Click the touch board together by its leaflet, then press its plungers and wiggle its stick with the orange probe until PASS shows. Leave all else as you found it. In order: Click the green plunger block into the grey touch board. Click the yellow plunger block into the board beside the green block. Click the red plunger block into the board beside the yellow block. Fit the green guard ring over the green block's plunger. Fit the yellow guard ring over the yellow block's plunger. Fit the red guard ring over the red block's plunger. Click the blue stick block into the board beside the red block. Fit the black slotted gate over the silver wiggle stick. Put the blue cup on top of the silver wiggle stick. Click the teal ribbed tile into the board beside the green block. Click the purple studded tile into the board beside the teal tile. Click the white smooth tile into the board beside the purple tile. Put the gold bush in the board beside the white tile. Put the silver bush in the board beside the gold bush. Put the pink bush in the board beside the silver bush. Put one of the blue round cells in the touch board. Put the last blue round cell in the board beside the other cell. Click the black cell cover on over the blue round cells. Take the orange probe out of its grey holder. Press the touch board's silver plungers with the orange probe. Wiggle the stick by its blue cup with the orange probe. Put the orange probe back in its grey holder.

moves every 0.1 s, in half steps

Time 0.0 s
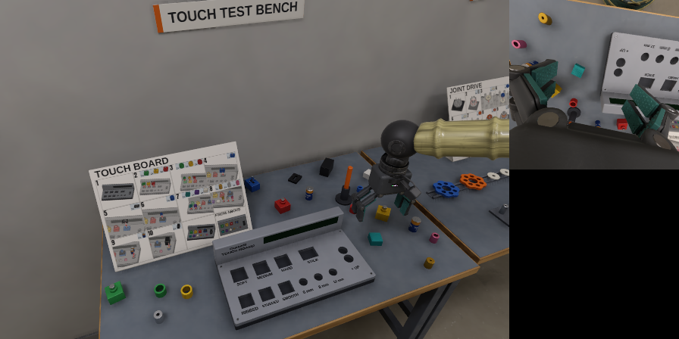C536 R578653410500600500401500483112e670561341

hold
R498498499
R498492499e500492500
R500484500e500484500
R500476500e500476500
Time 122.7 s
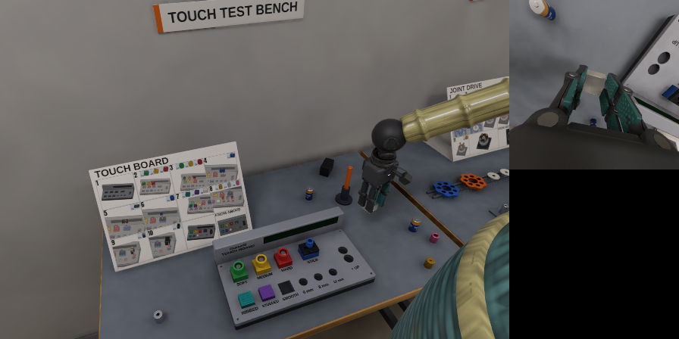C536 R580664431500600501414500448033e681547403

R432498411500508500500e452490525
R431498413500508500500
R429500416499510502500
R425504418499508502500e423494532
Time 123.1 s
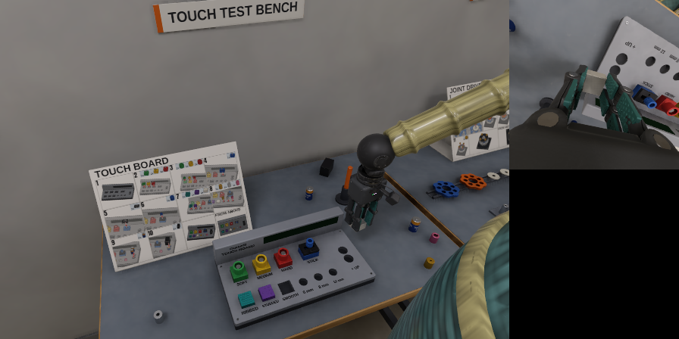C536 R566664412500600501411501455033e668544409

R420506422499508502500e414498534
R418506425499508502500e407504534
R417508427500508500500e400508534
R414512430500508500500e392510531
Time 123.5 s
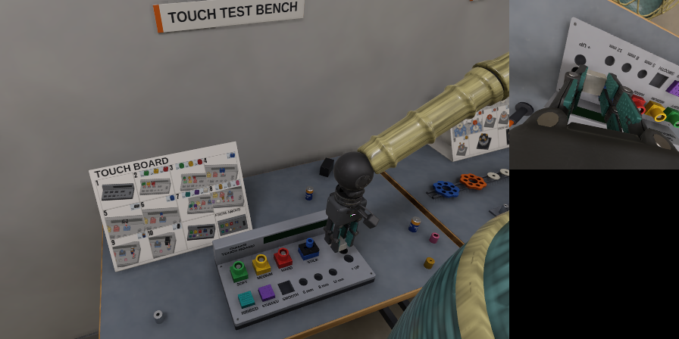C536 R548665395501600501408501460033e647544417

R413514436499506502500e391512525
R410516437499506502500e391518523
R408518443501506503500e391522518
R412522448499506502500e388526512
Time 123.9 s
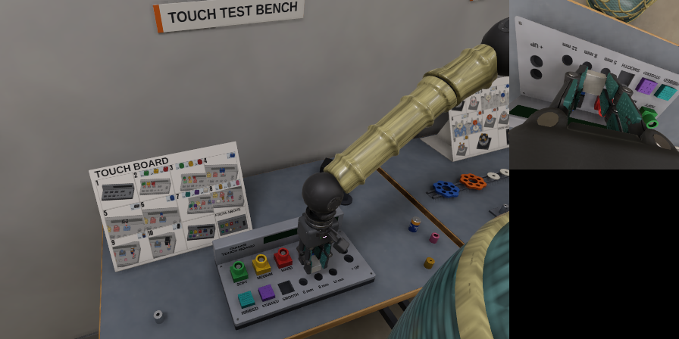C536 R529669382501600500406501465033e622548422

R421524459e403526507
R436526469e423528503
R459526482501500503500e454526503
R480526491
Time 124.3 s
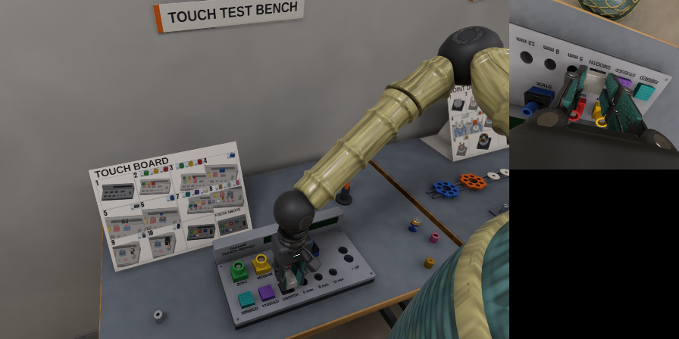C536 R515675375500600500406500466033e605553423

R494518498
R499508502
hold
R500500500
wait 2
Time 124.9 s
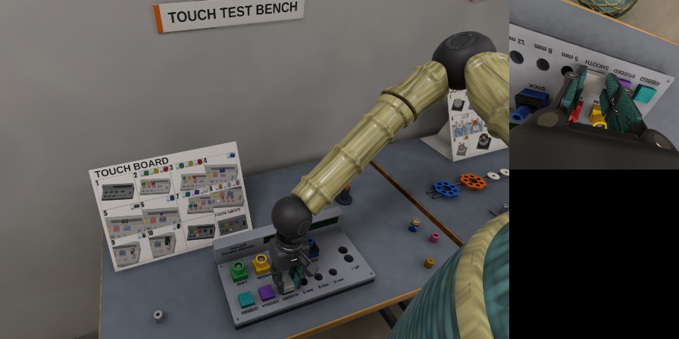C536 R515677375500600500406500466033e604555423

hold
hold
R500500500
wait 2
R502504501500502500500
R502508504
R501512503
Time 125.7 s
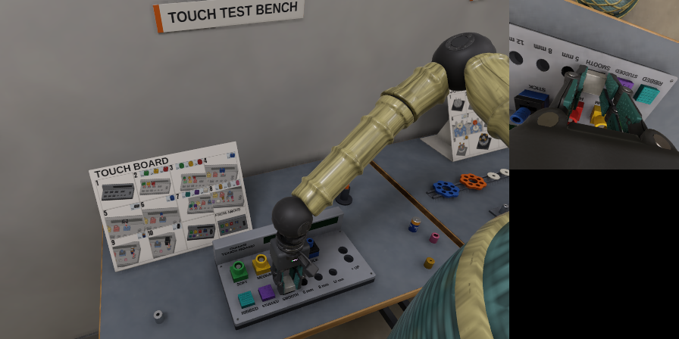C536 R515679375500600500406500467033e604556423

R500516500
R500518500
R500518500
Re497512501
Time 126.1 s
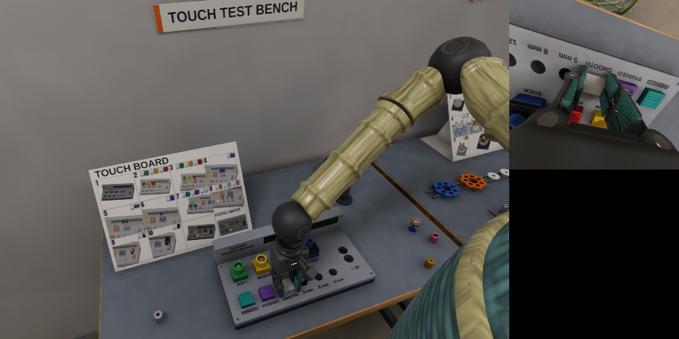C536 R515682375500600500406500467033e603558423

R500504500
hold
hold
R498504499501500498511
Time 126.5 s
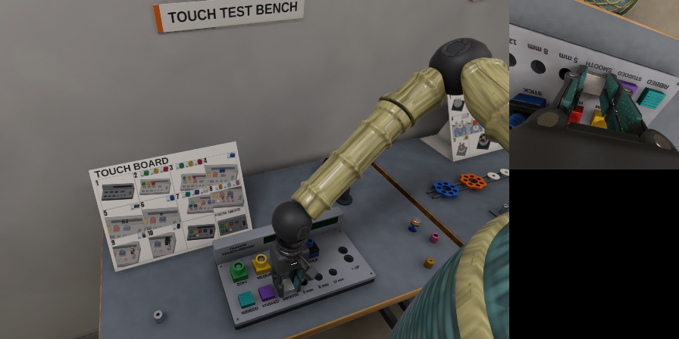C536 R515682375500600500406500467034e603558424

hold
hold
hold
R509486501
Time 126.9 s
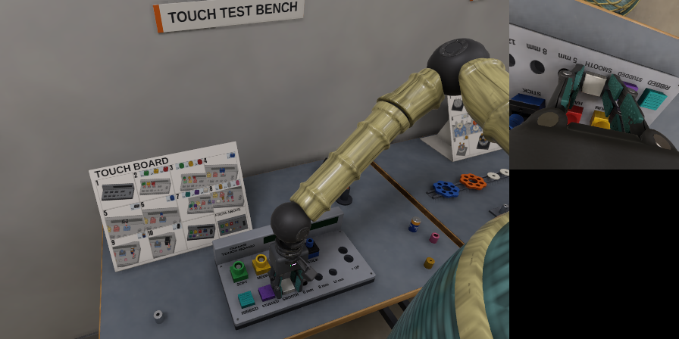C536 R515682375500600500406500467044e602559423

R521464505
R545454509e563466499
R576464515e589472497
R598480520e607476495
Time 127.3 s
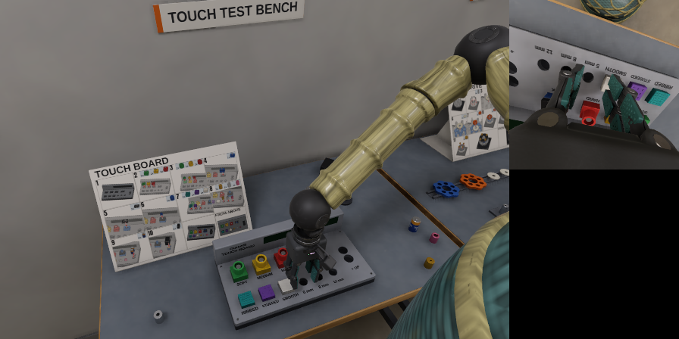C536 R527674378500600500406500467044e614552423

R604488524e613478490
R605492523e617482485
R605492523e618484478
R605494523e617488473
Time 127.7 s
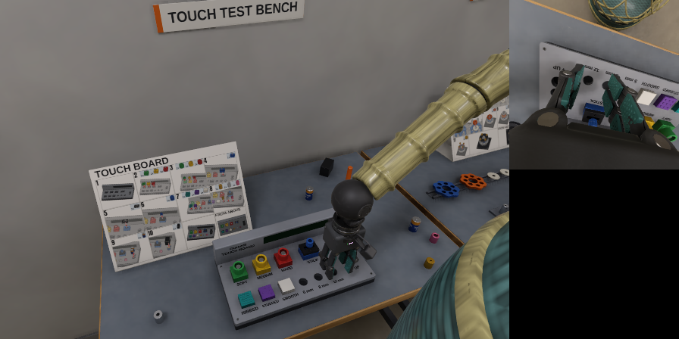C536 R550672383499600500406499467044e640549420

R605496523e617490466
R605500523e619494460
R605500523e619496452
R605500523e619498445
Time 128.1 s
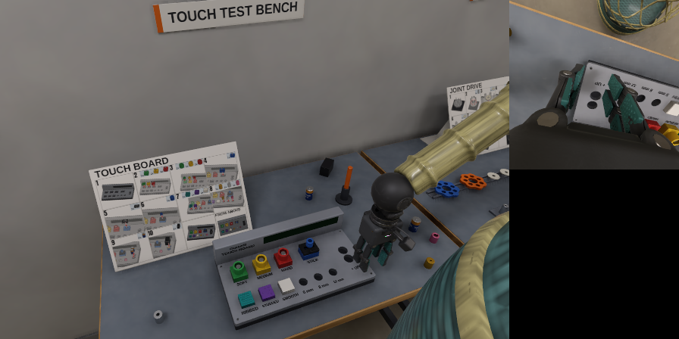C536 R573672388499600500406499467044e667547411

R605500523e617504437
R605502523e615506430
R607504524e612508424
R607506524499500497500e612520416
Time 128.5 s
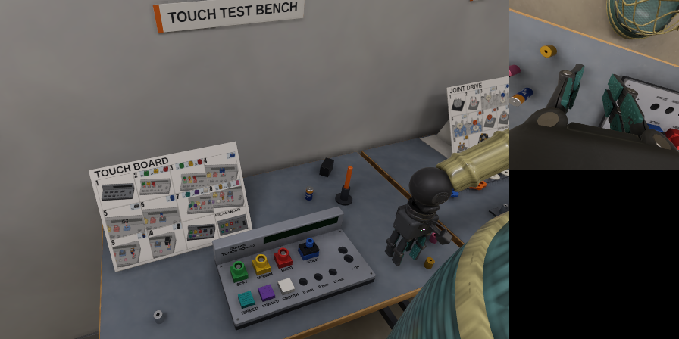C536 R595673393499600500406499467044e693549395

R605508523
R598512520
R584516518
R560520514
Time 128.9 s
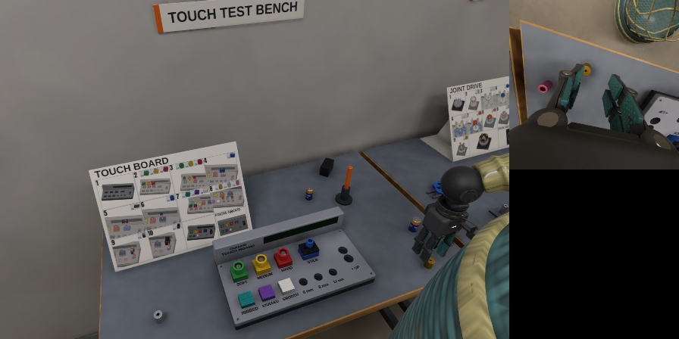C536 R615676397499600500406499467044e714555376

R538522511
R520518506
R506510502e503506499
R500504500e498504503
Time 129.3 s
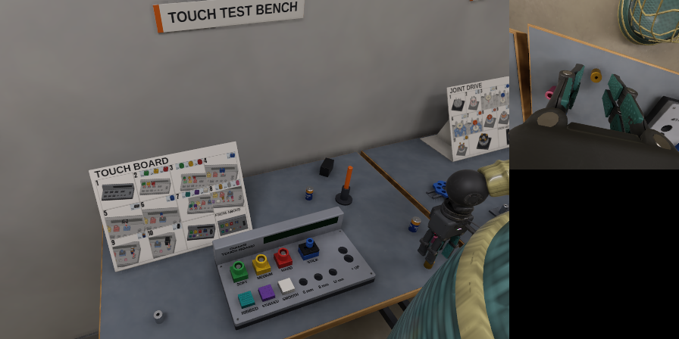C536 R618679398499600500406499467044e718558372

Re498500503
hold
hold
hold
R496516495500500500493
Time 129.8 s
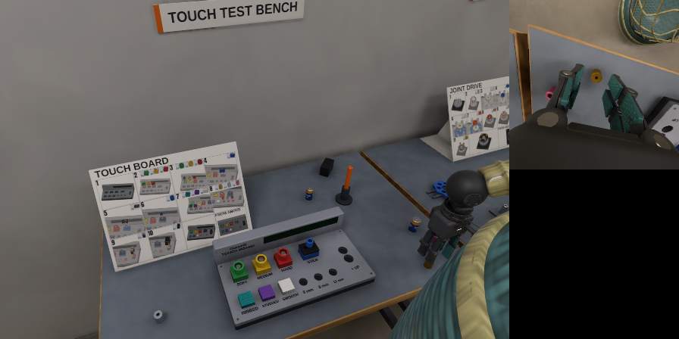C536 R618680398500600500406500467044e718558373

R496530492
R497536493
R498532496
R499520497
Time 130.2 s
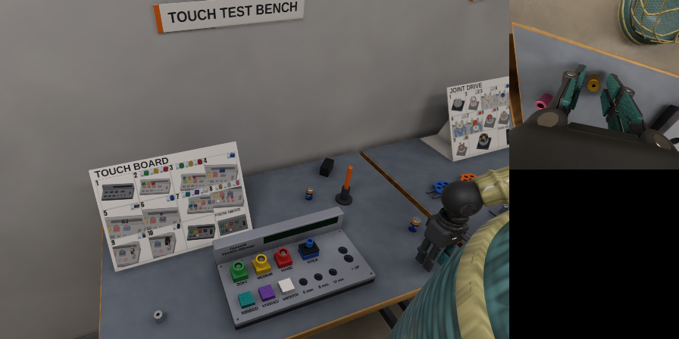C536 R618687396500600500406500467037e714559377

R500506500
hold
hold
R498500499500500500463
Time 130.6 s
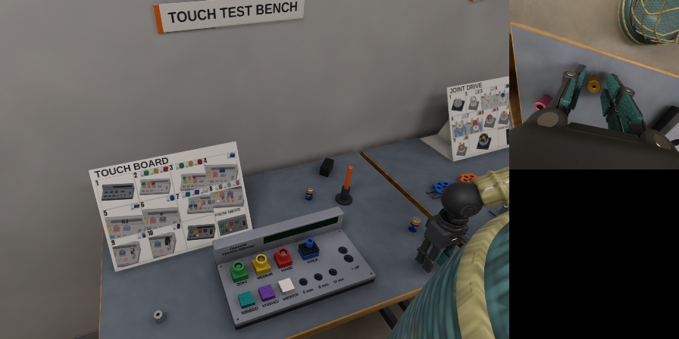C536 R618687396500600500406500467037e714560378

hold
hold
hold
R500498500
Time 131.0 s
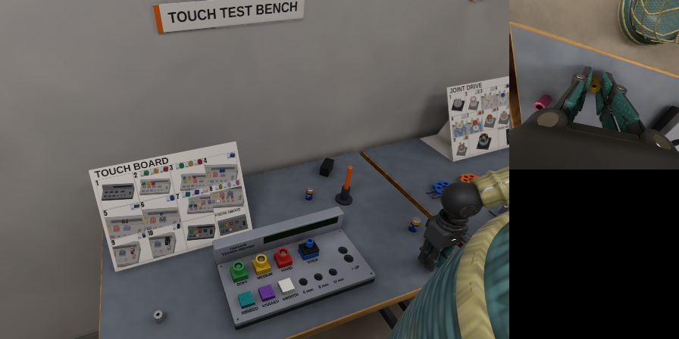C536 R618687396500600500406500467018e714560378

hold
R494486498e502498497
R483462496e501490496
R457450493e480476518
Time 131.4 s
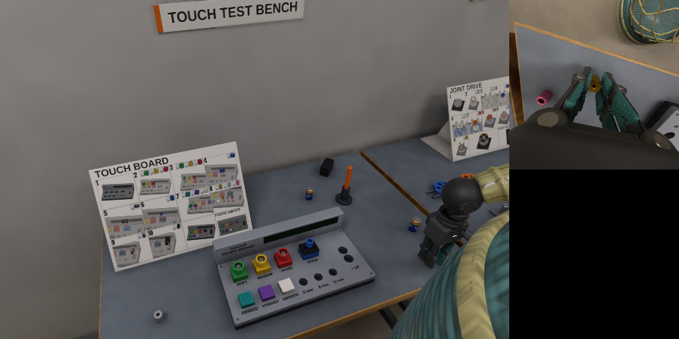C536 R616682396499600500406500467018e715559377

R422456486e438462560
R400470483e408462585
R390476481e396470589
R389482478e390478585
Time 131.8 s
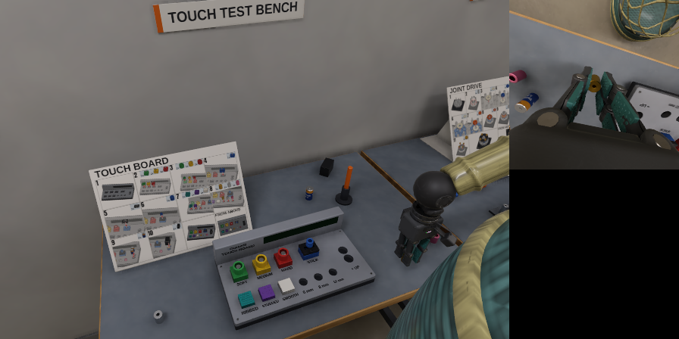C536 R594676392501600500406501467018e697551393

R392484478e385484577
R391486479501500503500e384490569
R390488481e381492562
R389492478e380494557
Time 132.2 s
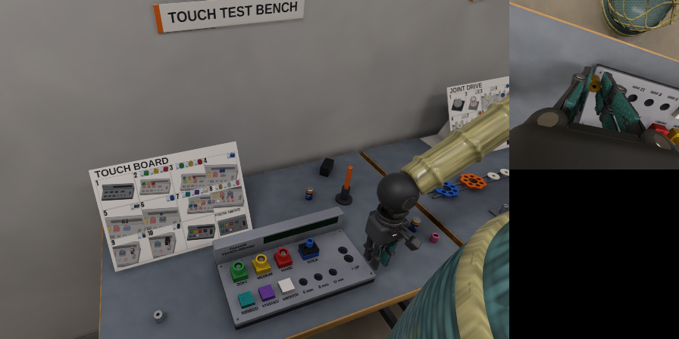C536 R571673388501600500406501467018e671548409

R389492478e380498549
R389494478e384502543
R390494481e383504534
R391498479e386508529
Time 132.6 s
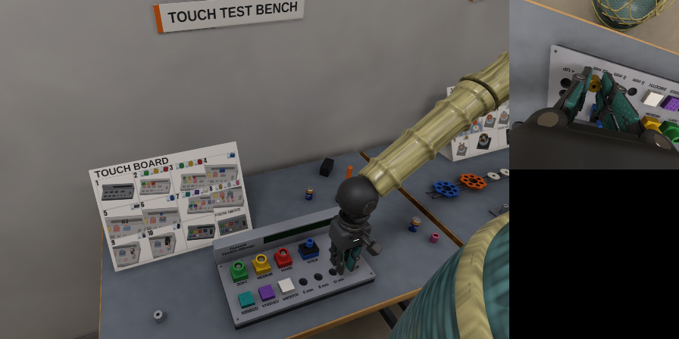C536 R548672383501600500406501467018e644547418

R391502479e385512524
R404508481e397516517
R421512485e417516512
R446518490e442520507
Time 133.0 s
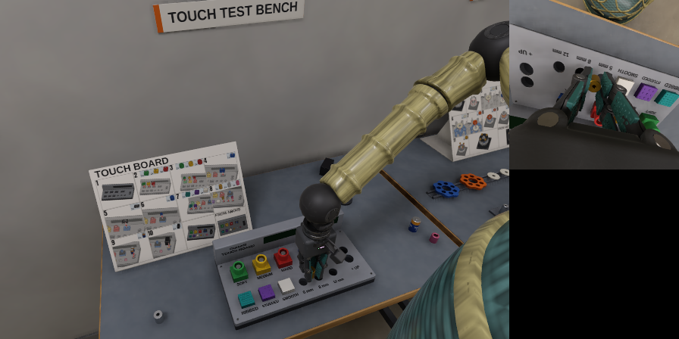C536 R529674380501600500406501467018e621550422

R472524495e469522506
R488522499
R497512501
R500504500
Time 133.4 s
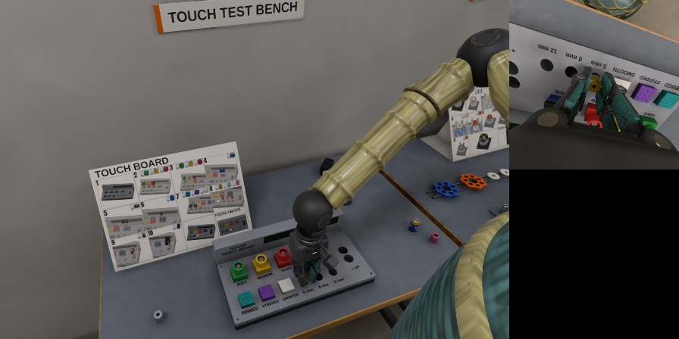C536 R527678379500600500406500467018e616554423

hold
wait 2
R497502501
R497506501
R500512500
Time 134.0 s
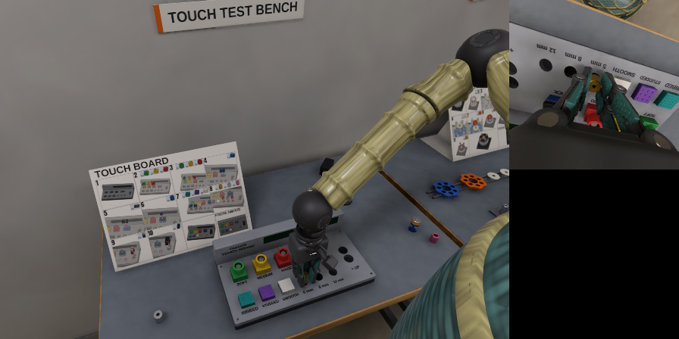C536 R526678379500600500406500467018e616554423

R500518500
R500520500
R498518499
R498510499
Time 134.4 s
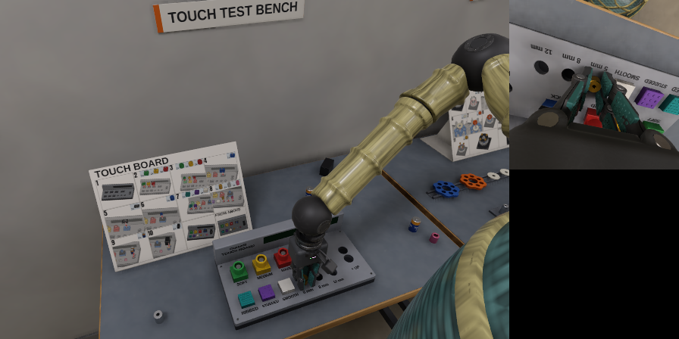C536 R526682379500600500406500467018e615557424

hold
hold
R500502500500500500516
hold
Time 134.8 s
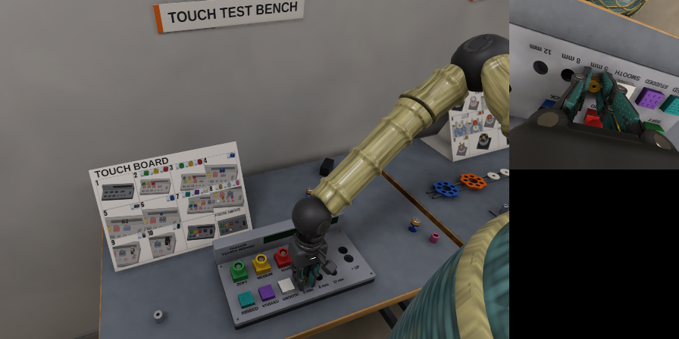C536 R526683380500600500406500467026e615557424

hold
hold
R494484498
R488454497e505474496
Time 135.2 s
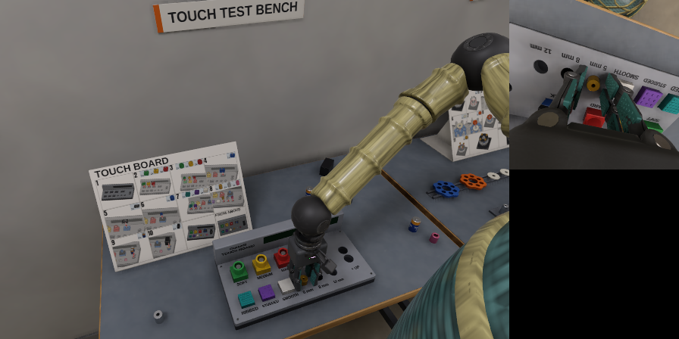C536 R526680379500600500406500467034e614556424

R465442491e485468494
R432452483e446476495
R404466478e417490494
R390478477e402500492
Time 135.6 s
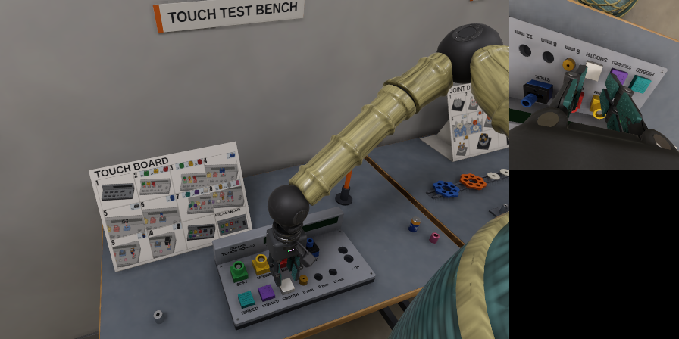C536 R510671376501600500406501467034e604551422

R391490475e403506490
R393494473e399512485
R393496476e407514483
R391498475499500502500e410516480
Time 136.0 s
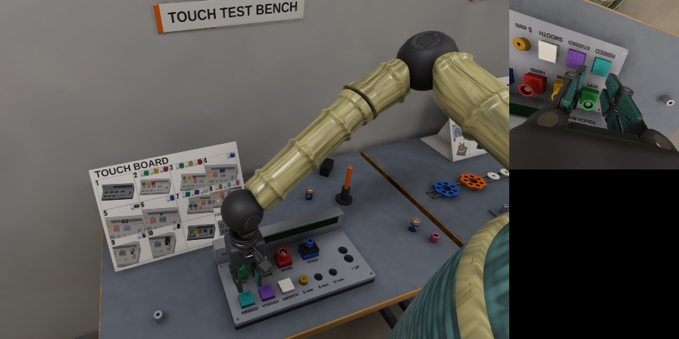C536 R487670371501600500406501467034e582554419

R391502475e412520477
R391504475e410526473
R393506476e412526470
R393510476e413528465
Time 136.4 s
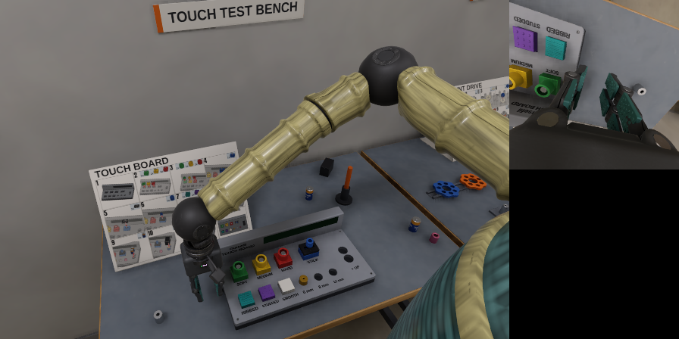C536 R463671366501600500406501467034e562559413

R393512476e415530462
R395514477e417534458
R402518480e423534457
R416522482e435534461
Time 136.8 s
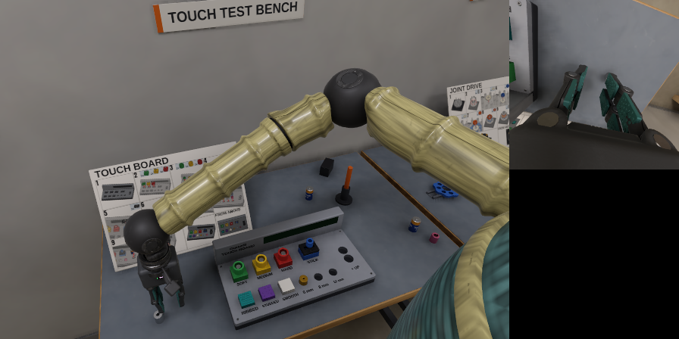C536 R443674361501600500406501467034e544566404

R437524486e447532467
R461526493
R481522497
R494512501
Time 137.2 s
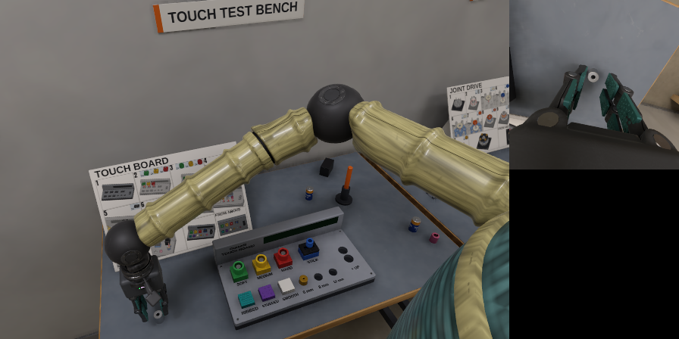C536 R433679359501600500406501467034e535572398

R501504503
R502502501
hold
hold
hold
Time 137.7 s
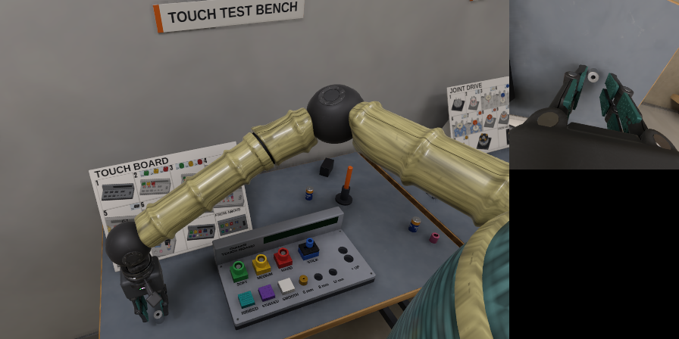C536 R433679359500600500406500467034e535572398

R504518498
R505536496
R502540497
R501532498
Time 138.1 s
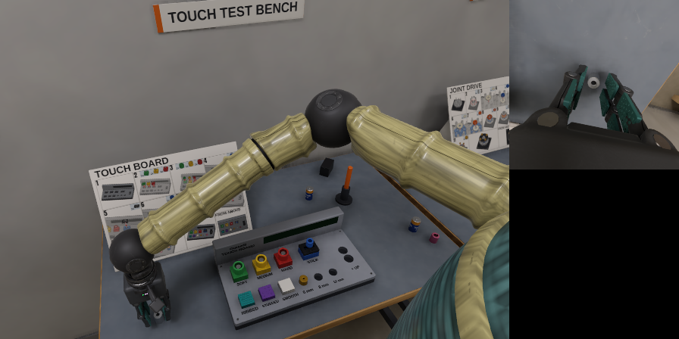C536 R434685359500600500406500467034e534575398

R501518498e502522504
Re505516503
hold
hold
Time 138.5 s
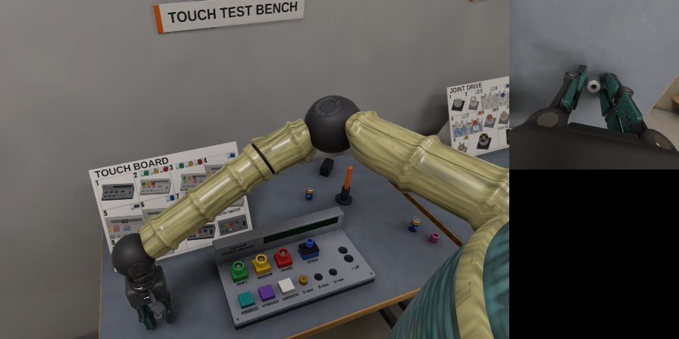C536 R434688358500600500406500467034e534578398

R500498500500500500466
R500500500
hold
hold
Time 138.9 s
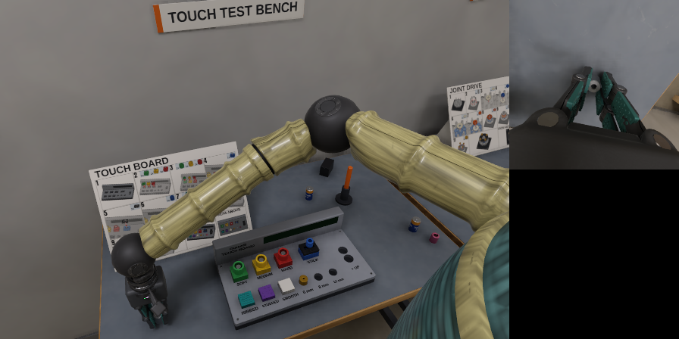C536 R434688358500600500406500467018e534578398

R501496498
R504474501
R517450504
R544442513e543452529
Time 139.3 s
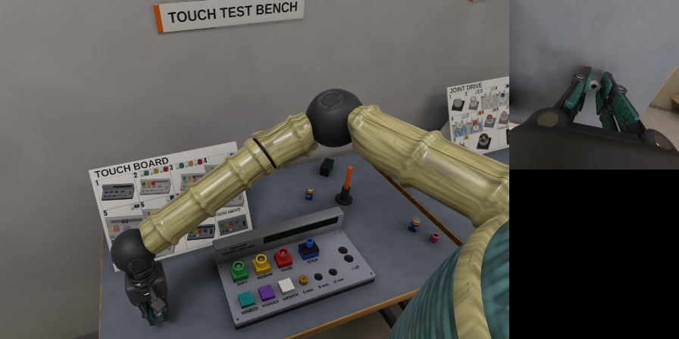C536 R435682359500600500406500467018e536573399

R573450518e566454542
R589460522e572460544
R595470523e577462543
R597478524e581464540
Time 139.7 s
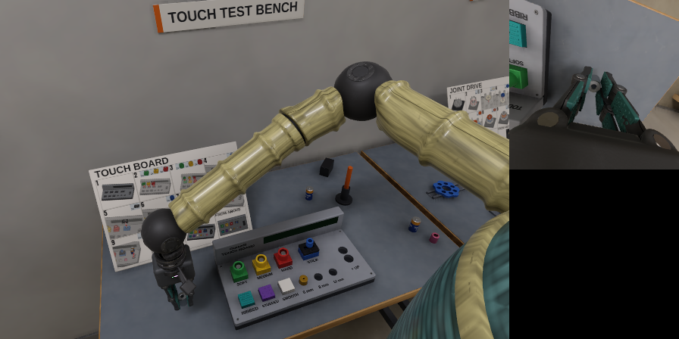C536 R453673363499600500406499467018e551563408

R600484524e584468537
R600486524e586468534
R601486525e585474531
R601488525e589474529
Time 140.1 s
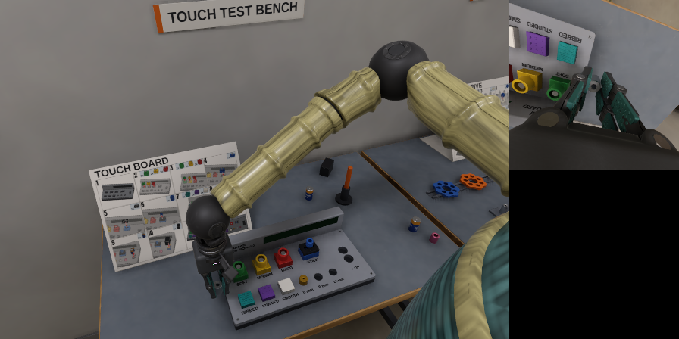C536 R475670368499600500406499467018e570556416

R600492524e590474524
R600494524e592478521
R601496525e596480519
R601498525e592486514
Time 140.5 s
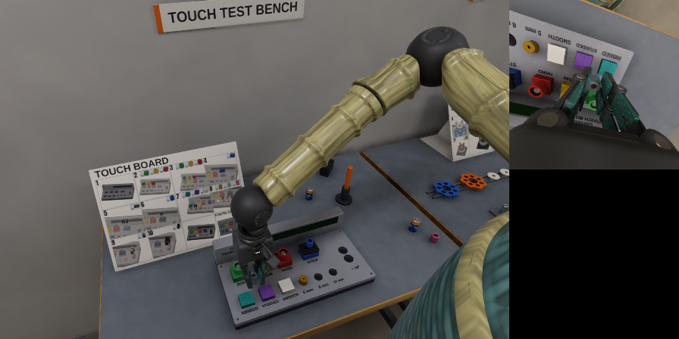C536 R496668373499600500406499467018e590551420

R601498525e594488511
R601502525e596488507
R601506525e599490504
R600512524e597494500
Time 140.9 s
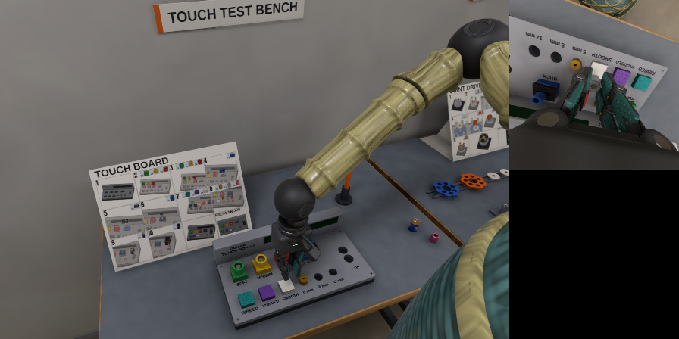C536 R518669379500600500406499467018e612549422

R592516521e590500498
R577522518501500498500e572508498
R556528514e549512499
R532532507e525518502
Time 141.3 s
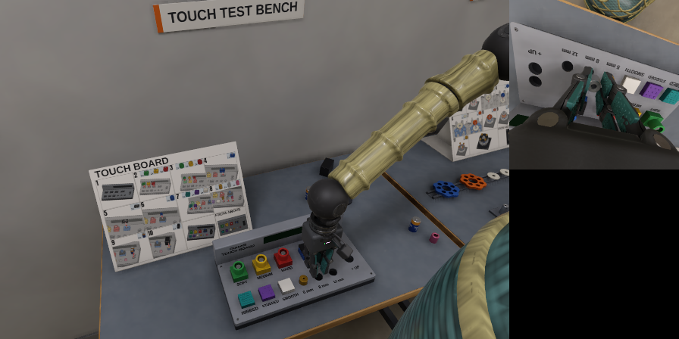C536 R535673383500600500406500467018e628550422

R512530503
R503520502
R500510500
hold
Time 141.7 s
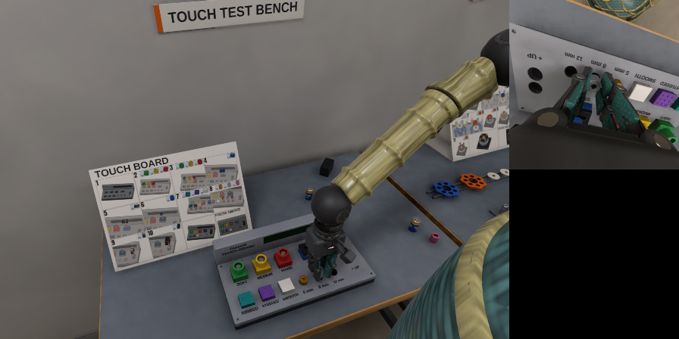C536 R537678383500600500406500467018e628553422

hold
hold
R501504498
R503508499
R503512499
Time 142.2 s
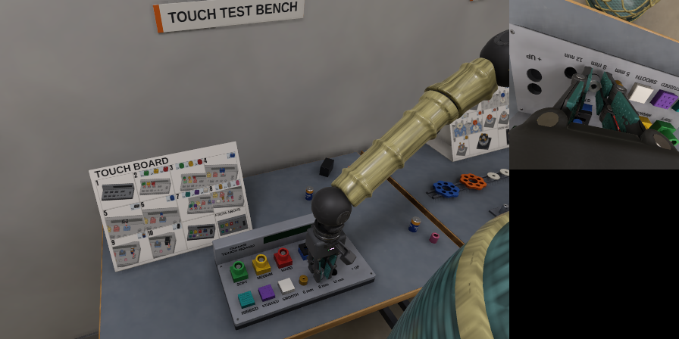C536 R537679383500600500406500467018e628554423

R500516500
R498518499
R500520500
hold
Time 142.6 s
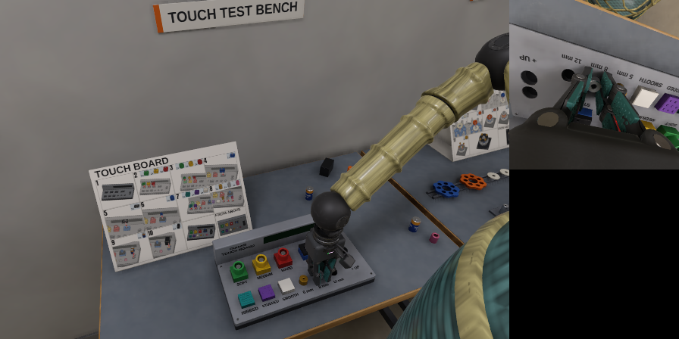C536 R537682383500600500406500467018e627556423

R501506498
hold
hold
R501506498500500500519
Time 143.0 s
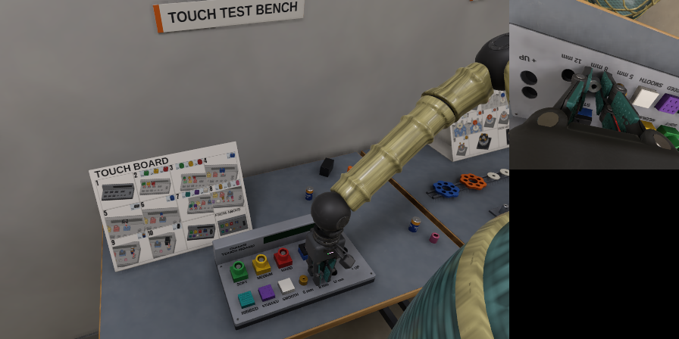C536 R537682383500600500406500467018e627556423

hold
hold
hold
R503486502e511494498
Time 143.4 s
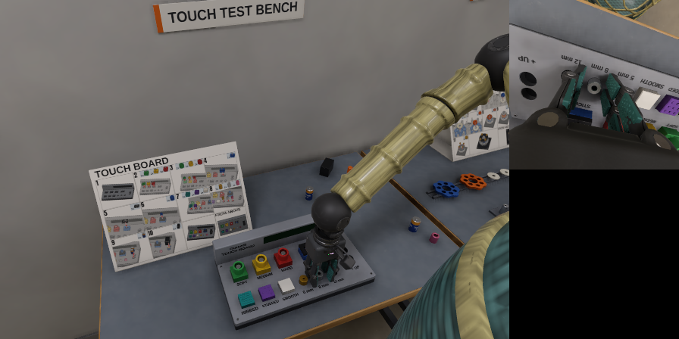C536 R538683383500600500406500467037e627556423

R513460506e532474492
R536450515e556462485
R567462526e587466479
R589476533e606476472
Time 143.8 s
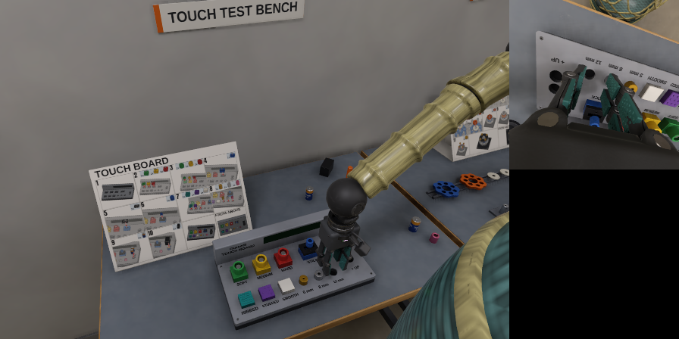C536 R548674387499600500406500467037e639550420

R597486539e614484466
R597492539e611490461
R597494539499500497500e611492457
R597494539e607496452
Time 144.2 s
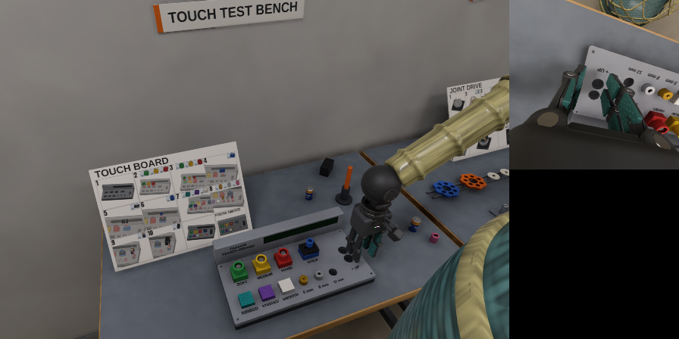C536 R566672394499600500406499467037e664548412

R598496540e606500446
R600498538e604502442
R600500538e600506437
R597500539e594510436
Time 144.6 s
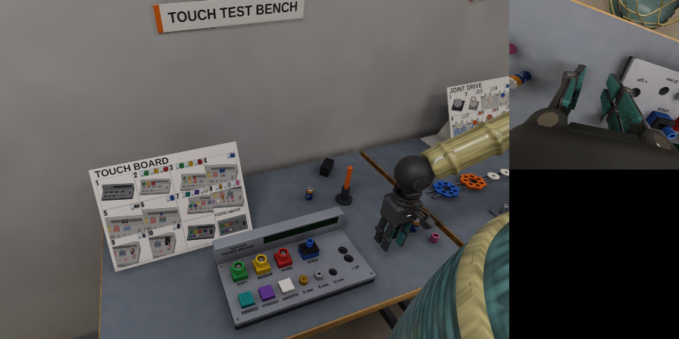C536 R590672404499600500406499467037e688548399

R597502539e592516432
R599502540e583520431
R598504537499500497500e579524430
R597506539e574528429
